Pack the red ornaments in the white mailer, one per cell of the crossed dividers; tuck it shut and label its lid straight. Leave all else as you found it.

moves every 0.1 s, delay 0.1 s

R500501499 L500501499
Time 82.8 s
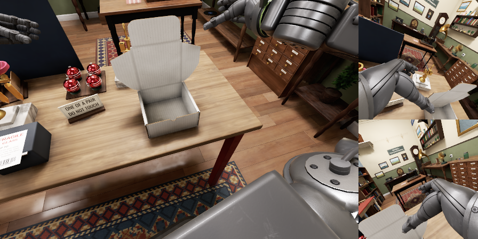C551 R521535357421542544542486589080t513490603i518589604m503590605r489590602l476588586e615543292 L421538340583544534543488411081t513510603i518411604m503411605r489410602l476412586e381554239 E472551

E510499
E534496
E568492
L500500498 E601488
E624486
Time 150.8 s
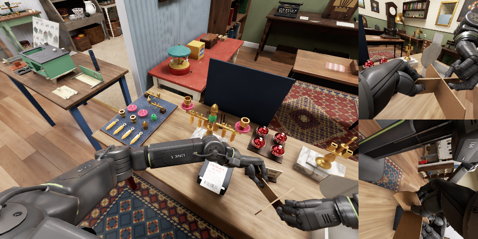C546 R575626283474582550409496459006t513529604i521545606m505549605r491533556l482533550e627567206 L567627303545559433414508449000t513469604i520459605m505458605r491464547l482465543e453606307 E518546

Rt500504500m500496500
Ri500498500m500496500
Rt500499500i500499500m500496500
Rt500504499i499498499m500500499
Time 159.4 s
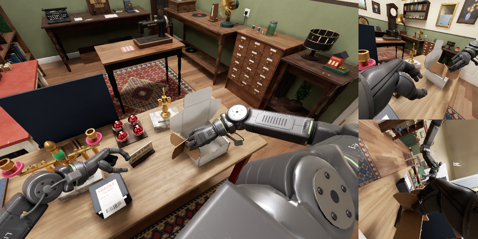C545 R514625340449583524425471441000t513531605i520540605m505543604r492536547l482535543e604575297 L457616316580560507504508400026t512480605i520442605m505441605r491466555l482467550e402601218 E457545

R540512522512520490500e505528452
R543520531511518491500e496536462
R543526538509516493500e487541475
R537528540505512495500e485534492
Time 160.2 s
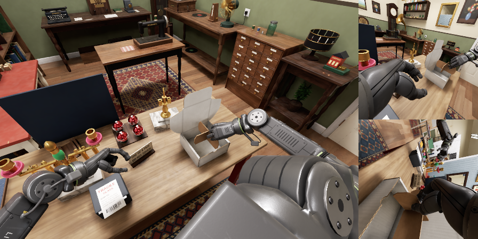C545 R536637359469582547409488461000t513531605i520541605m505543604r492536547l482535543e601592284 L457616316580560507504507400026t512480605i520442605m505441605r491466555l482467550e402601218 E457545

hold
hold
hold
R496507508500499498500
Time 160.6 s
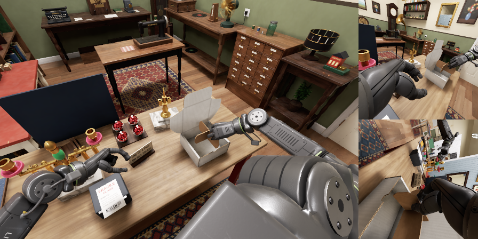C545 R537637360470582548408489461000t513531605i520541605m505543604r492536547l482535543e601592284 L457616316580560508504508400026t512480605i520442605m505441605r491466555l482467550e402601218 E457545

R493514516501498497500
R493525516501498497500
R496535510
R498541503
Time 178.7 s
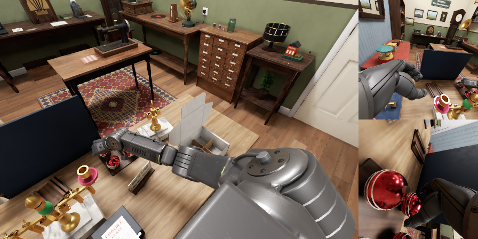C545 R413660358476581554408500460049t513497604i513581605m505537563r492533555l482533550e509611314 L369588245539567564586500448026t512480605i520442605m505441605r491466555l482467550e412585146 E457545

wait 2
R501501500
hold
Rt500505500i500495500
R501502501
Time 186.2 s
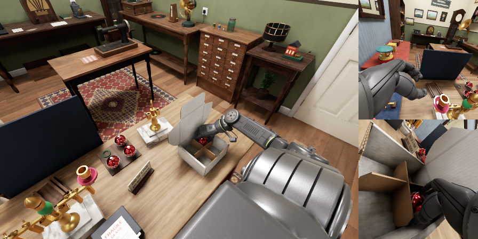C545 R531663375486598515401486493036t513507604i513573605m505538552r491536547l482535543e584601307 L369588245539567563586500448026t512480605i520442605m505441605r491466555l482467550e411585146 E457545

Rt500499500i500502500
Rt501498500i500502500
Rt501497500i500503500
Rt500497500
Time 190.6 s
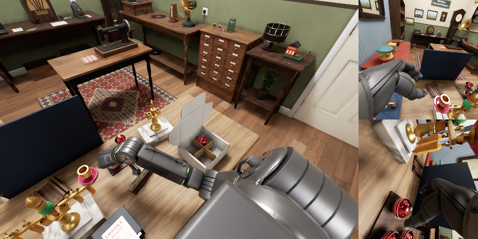C545 R431648337476581554408500460049t512497604i512582605m505536562r492534555l482533550e530625300 L369588245539567563586500448026t512480605i520442605m505441605r491466555l482467550e412585146 E457545

hold
R500502500
R498511505
R496521509
R495527513499500500500
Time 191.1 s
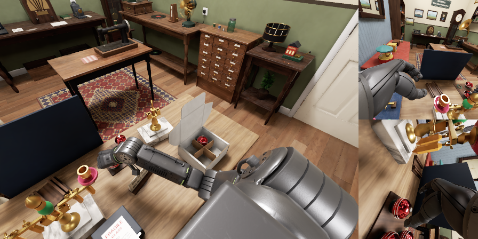C545 R430649337476581554409500459049t512497604i512582605m505536562r492534555l482533550e530625300 L369588245539567564586500448026t512480605i520442605m505441605r491466555l482467550e412585146 E457545

R495528514
R495526514
R496523512500500500500
R497516508
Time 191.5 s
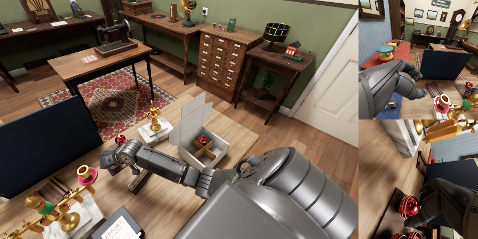C545 R428658342476581553409500459049t512497604i512582605m505536562r492534555l482533550e527624302 L369588245539567563586500448026t512480605i520442605m505441605r491466555l482467550e412585146 E457545

hold
hold
hold
hold
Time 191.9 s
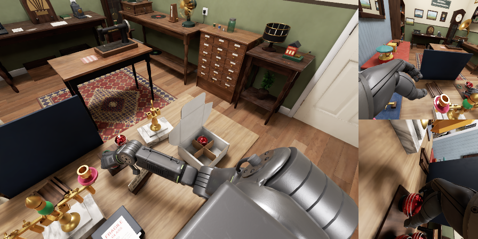C545 R427661343476581553409500459049t512497604i512582605m505536562r492534555l482533550e526624302 L369588245539567564586500448026t512480605i520442605m505441605r491466555l482467550e412585146 E457545

R501501501
Rt500502500i500497500
R501502501t500505500i500494500
Rt500505500i500494500
Rt500505500i500494500
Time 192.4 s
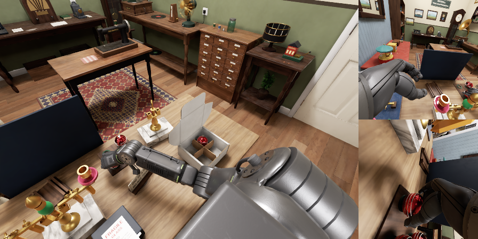C545 R427661343476581553409500459044t513500605i512578605m505536562r492534555l482533550e526623302 L369588245539567564586500448026t512480605i520442605m505441605r491466555l482467550e412585146 E457545

R501502501t500505500i500494500
Ri500494500
Rt500499500i500494500
Rt500501500i500499500
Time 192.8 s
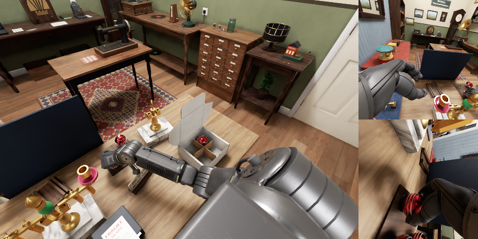C545 R427661344476581553409500459037t512504604i513571605m505536561r492534555l482533550e526623303 L369588245539567564586500448026t512480605i520442605m505441605r491466555l482467550e412585146 E457545

Rt500506500i501495500
Rt500511500i501490500m500500498r500500498l500500498
Rt500513500i501487499l501500498
Rt501512500m500500497r500500497
Rt501513500i501486499m500500497l501501498
Rr500500498
Rm500500497r500500498l500500498
hold
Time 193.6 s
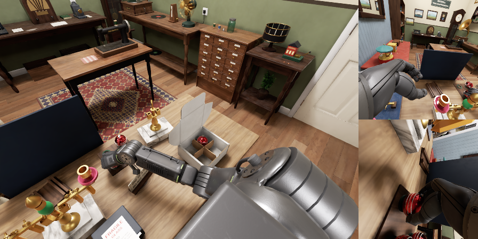C545 R427661344476581553409500459036t512505605i512570605m505536556r492534551l482533546e526623303 L369588245539567564586500448026t512480605i520442605m505441605r491466555l482467550e412585146 E457545

Ri501487499m500500497r500500498l500500498
R501495501
R501482500m500501498r500501498l500501498
R507468500499500501500
R518458497498501503500e516501503
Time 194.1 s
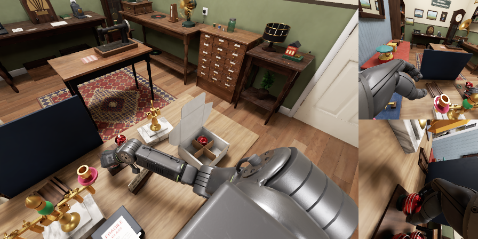C545 R427657343476581553409500459036t512505605i512570605m505537553r492534549l482534544e526623303 L369588245539567563586500448026t512480605i520442605m505441605r491466555l482467550e412585146 E457545

R533456495495503505500e530503500
R548460493494504506500r500501499l500501499e543504495
R558467491492505507500
R565475489492505506500
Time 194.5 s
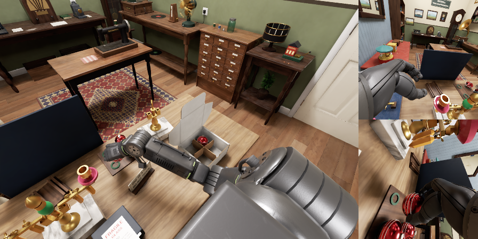C545 R437644342474582550408493462036t512505605i512570605m505537553r492535548l482535543e534624303 L369588245539567564585500448026t512480605i520442605m505441605r491466555l482467550e412585146 E457545

R567481488491505506500
R569486488491504504500
R570490489491504503500e565487484
R571493490491504502500
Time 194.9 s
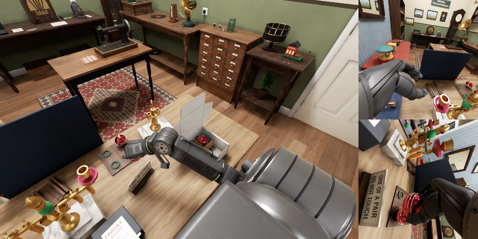C545 R461638338471586543406483469036t512505605i512570605m505537553r492535547l482535543e560622298 L369588245539567563585500448026t512480605i520442605m505441605r491466555l482467550e412585146 E457545

R571496492491505501500
R571497495491505500500
R571499500490505498500e557467482
R570499507489505497500e550466484
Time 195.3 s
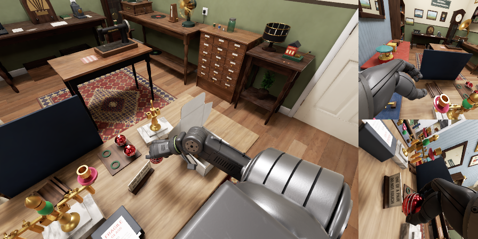C545 R484636335472589535405480476036t512505605i512570605m505537553r492535547l482535543e580614291 L369588245539567564585500448026t512480605i520442605m505441605r491466555l482467550e411585146 E457545

R568500516489505496500e541467489
R564500527489506495500e531470498
R558502538489506494500e520475510
R550504549488507494500e509481522
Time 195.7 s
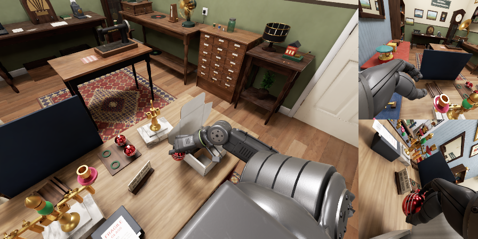C545 R505636342478594525403482484036t512505605i512570605m505537553r492535547l482535543e592604289 L369588245539567564585500448026t512480605i520442605m505441605r491466555l482467550e411585146 E457545

R541509553489507494500
R532513550491506495500
R522515538494505497500
R513510523
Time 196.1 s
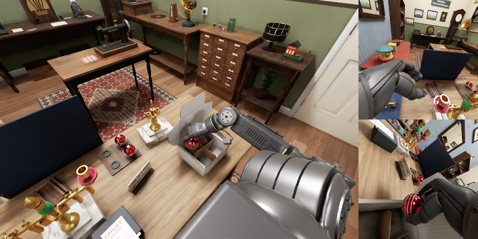C545 R516639358485598515401486492036t512505605i512570605m505537553r492535547l482535543e591601297 L369588245539567563586500448026t512480605i520442605m505441605r491466555l482467550e411585146 E457545

R506506510499502499500
hold
R501501500
hold
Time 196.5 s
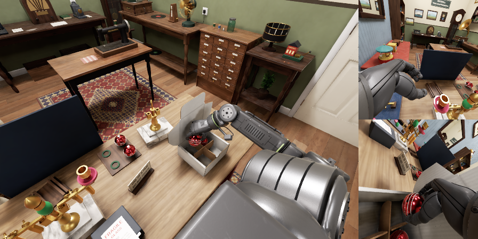C545 R517640360486598515401487494036t512505605i512570605m505537553r492535547l482535543e590601299 L369588245539567563586500448026t512480605i520442605m505441605r491466555l482467550e411585146 E457545

R501502500
R500513502
R499526504
R499539504500499500500
R500546502
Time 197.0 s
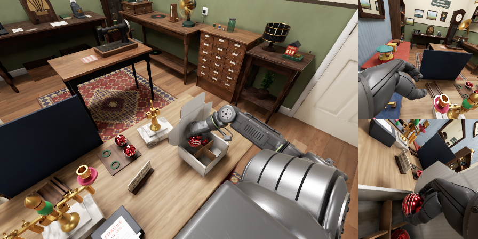C545 R517643361486598515401487494036t512505605i512570605m505537553r492535547l482535543e589602299 L369588245539567563586500448026t512480605i520442605m505441605r491466555l482467550e411585146 E457545

R500543501
R501536499
R501527499
R501521499
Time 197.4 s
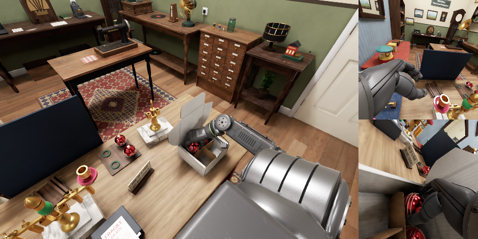C545 R517658362486598514401487493036t512505605i512570605m505537553r492535547l482535543e584607298 L369588245539567563586500448026t512480605i520442605m505441605r491466555l482467550e411585146 E457545

R501513499
R500507499
hold
hold
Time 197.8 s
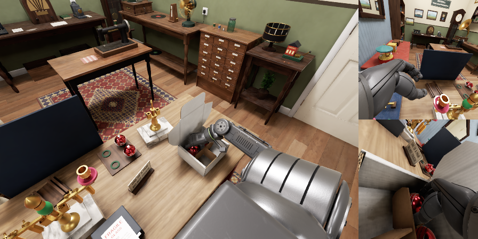C545 R517662361486598514401487493036t512505605i512570605m505537553r492535547l482535543e583608298 L369588245539567563586500448026t512480605i520442605m505441605r491466555l482467550e411585146 E457545

hold
R501502500t501507500i500493500
Rt500501500i500499500
Rt500499500i500501500
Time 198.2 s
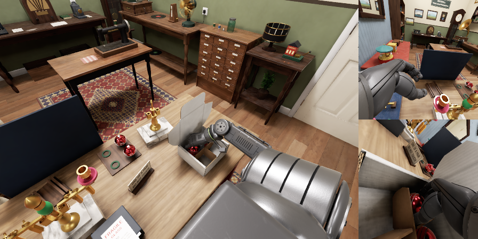C545 R517662361486598515401487493036t513504605i512570605m505537553r492535547l482535543e583608298 L369588245539567563586500448026t512480605i520442605m505441605r491466555l482467550e411585146 E457545

Rt500498500i501501500
Rt500498500i500502500
Rt500498500i500502500
hold
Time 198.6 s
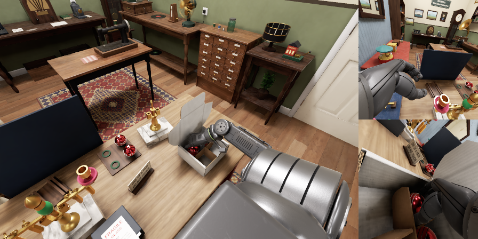C545 R517663362486598515401487493040t512502605i512572605m505537553r492535547l482535543e583608298 L369588245539567563586500448026t512480605i520442605m505441605r491466555l482467550e411585146 E457545

Ri500503500m500499503r500500501l500499501
Rt500501500m500499506r500499503l500498504
Rt500502500m500499506l500499503
Rm500500505r500499505l501498503
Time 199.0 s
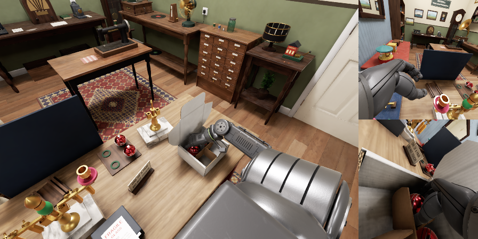C545 R517663362486598515401487493042t512501605i512575605m505536557r492535549l482534545e583608298 L369588245539567563586500448026t512480605i520442605m505441605r491466555l482467550e411585146 E457545

Rt500501500m500500504l501499504
Rm500500502r500500504
Rm500500502r500500502
hold
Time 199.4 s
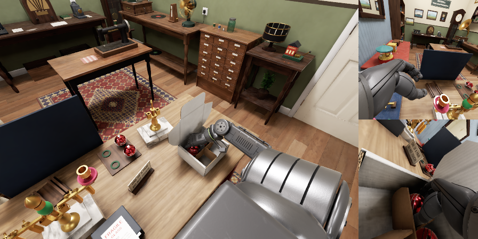C545 R517662362486598515401487493041t512502605i512575605m505536561r492534554l482532549e583608298 L369588245539567563586500448026t512480605i520442605m505441605r491466555l482467550e411585146 E457545

Rm500501502r500500501
hold
hold
Rm500500502
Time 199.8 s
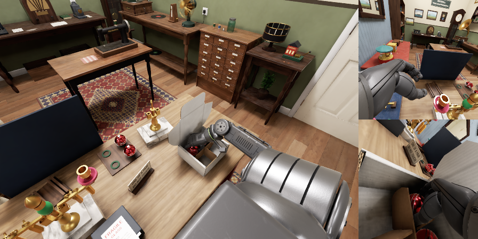C545 R517662362486598515401487493041t512503605i512575605m505537562r492534555l482532549e583608298 L369588245539567563586500448026t512480605i520442605m505441605r491466555l482467550e411585146 E457545

hold
hold
hold
hold
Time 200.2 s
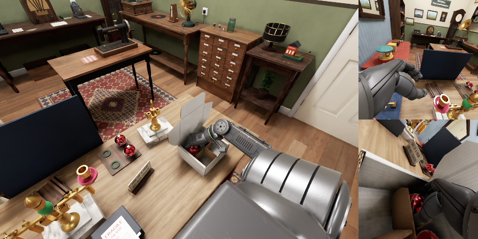C545 R517662362486598515401487493041t512503605i512575605m505537562r492534555l482533549e583608298 L369588245539567563586500448026t512480605i520442605m505441605r491466555l482467550e411585146 E457545

hold
hold
R501488499t500495500i500505500
R502473498i500506500
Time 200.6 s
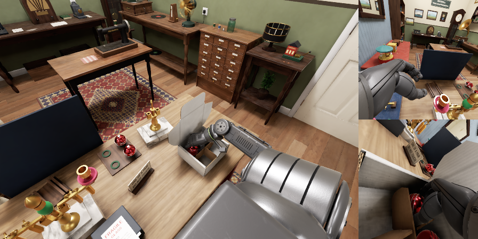C545 R517662362486598515401487493042t512502605i512577605m505537563r492534555l482533549e584608298 L369588245539567563586500448026t512480605i520442605m505441605r491466555l482467550e411585146 E457545

R503456494498502501500t500495500
R504448489496505503500t500498500m500500499l500500501
R503445481493510505500
R501446474490514507500
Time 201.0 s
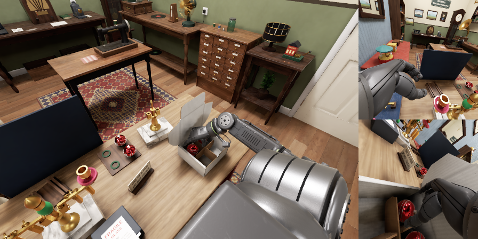C545 R518646359484598512401484498050t512497605i512582605m505537563r492534555l482532550e590603296 L369588245539567563585500448026t512480605i520442605m505441605r491466555l482467550e411585146 E457545

R497448470487517508500
R491450469486518508500
R483453470486519508500
R476456472486520507500
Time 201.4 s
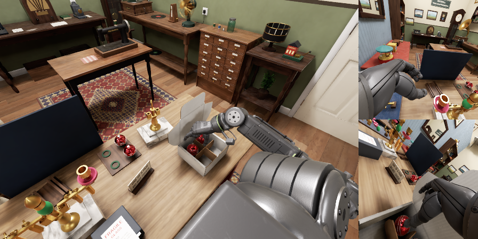C545 R515629349478597502405478520050t512497605i512582605m505537562r492534555l482532550e594601289 L369588245539567563585500448026t512480605i520442605m505441605r491466555l482467550e411585146 E457545

R469461476486520507500
R462466480487520506500
R456473485488521506500
R451479490488521506500
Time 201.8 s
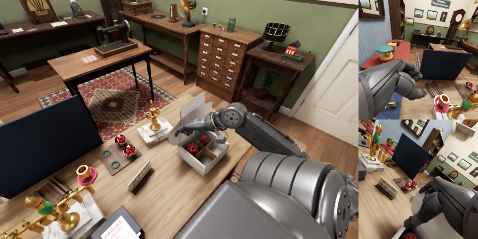C545 R504617342471596494414477545050t512497605i512582605m505537562r492534555l482532550e593602291 L369588245539567563586500448026t512480605i520442605m505441605r491466555l482467550e411585146 E457545

R448487496489522506500
R445494503490522506500e459523532
R445503509490523505500e449530527
R444509515491523505500
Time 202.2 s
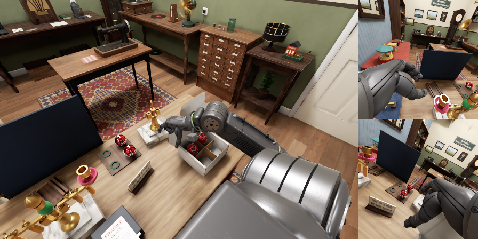C545 R486614341464593491429479567050t512497605i512582605m505537562r492534555l482532550e581608301 L369588245539567563586500448026t512480605i520442605m505441605r491466555l482467550e411585146 E457545

R446516519491523505500
R447521523492523506500
R449527526492523506500
R451530528493523506500
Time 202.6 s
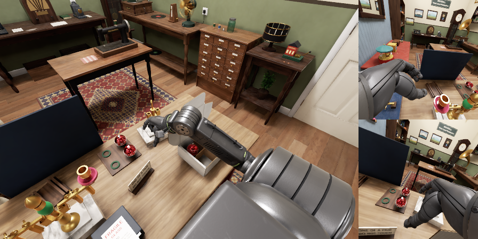C545 R468620349456589492450483585050t512497605i512582605m505537562r492534555l482532550e561619304 L369588245539567563586500448026t512480605i520442605m505441605r491466555l482467550e411585146 E457545

R453534530493523505500
R455536531492523505500
R457538532492523505500
R459540532492523506500
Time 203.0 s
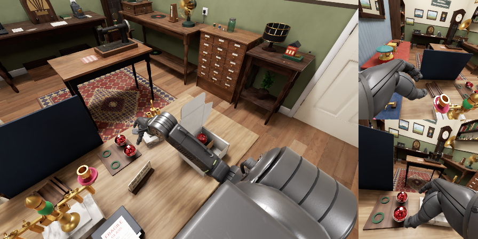C545 R453630359449586496474489596050t512497605i512582605m505537562r492534555l482532550e541625301 L369588245539567563586500448026t512480605i520442605m505441605r491466555l482467550e412585146 E457545

R460541532493523506500e446500497
R462541531493523506500e455493508
R466538529493521505500e464488517
R472533525494518505500e471486520
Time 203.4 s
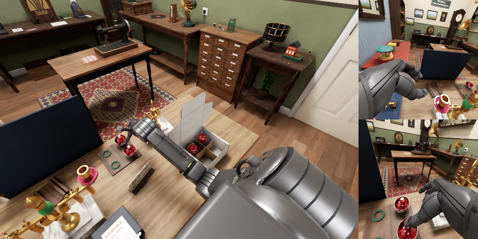C545 R440643370443582502500497600050t512497605i512582605m505537562r492534555l482532550e526624302 L369588245539567564586500448026t512480605i520442605m505441605r491466555l482467550e412585146 E457545

R483523517496512503500e481489515
R492514509
hold
hold
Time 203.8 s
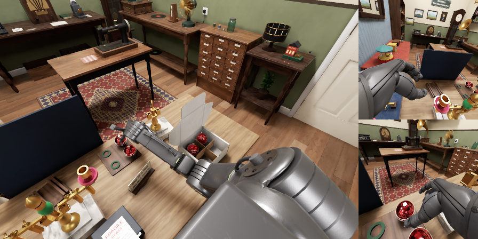C545 R435648374442581506510500600050t512497605i512582605m505537562r492534555l482532550e522621305 L369588245539567563586500448026t512480605i520442605m505441605r491466555l482467550e412585146 E457545

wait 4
R502501500
hold
hold
R498511501e499497505
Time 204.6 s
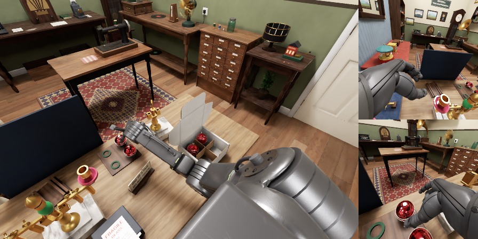C545 R435648374442581506510500599050t512497605i512582605m505537562r492534555l482532550e521621306 L369588245539567563586500448026t512480605i520442605m505441605r491466555l482467550e412585146 E457545

R493521502e496495508
R490527503500501501500e492494508
R488528503e489493508
R488525502e488492508
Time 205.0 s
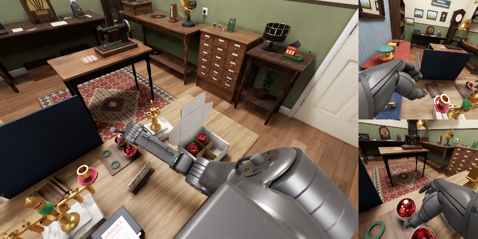C545 R433654375442581506511500599050t512497605i512582605m505537562r492534555l482532550e519619308 L369588245539567563586500448026t512480605i520442605m505441605r491466555l482467550e412585146 E457545

R489522501e487492506
R493515501
hold
hold
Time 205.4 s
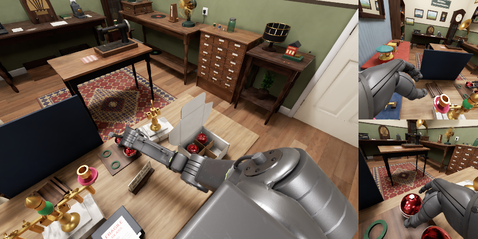C545 R429661375441581506511500599050t512497605i512582605m505537562r492534555l482532550e517618309 L369588245539567564586500448026t512480605i520442605m505441605r491466555l482467550e412585146 E457545

hold
hold
R500501500t500505500i500495500
R500502500
Ri500495500
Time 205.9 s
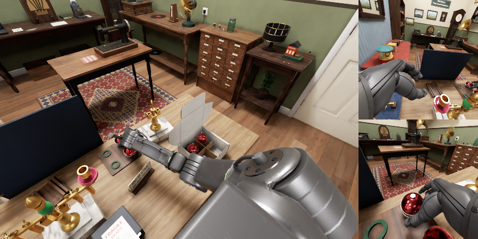C545 R429661375441581506511500599046t512499605i512579605m505537562r492534555l482532550e516617309 L369588245539567563586500448026t512480605i520442605m505441605r491466555l482467550e412585146 E457545

Rt500504500i500496500
Rt500504500i500495500
Rt500504500i500495500
Rt500504500i500495500
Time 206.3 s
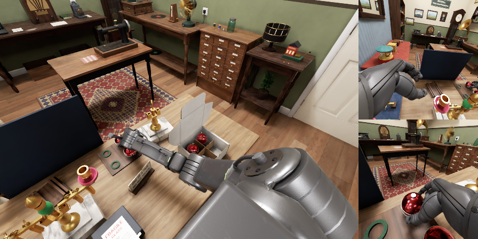C545 R429661375441581506511500599038t512504605i512573605m505537562r492534555l482532550e516617309 L369588245539567563586500448026t512480605i520442605m505441605r491466555l482467550e412585146 E457545

Rt500498500i500499500
Rt501503500i501496500l500500499
Rt501509500i501491500m500500498r500500498l500500498
Rt500513500i501488500m500500497l501500498
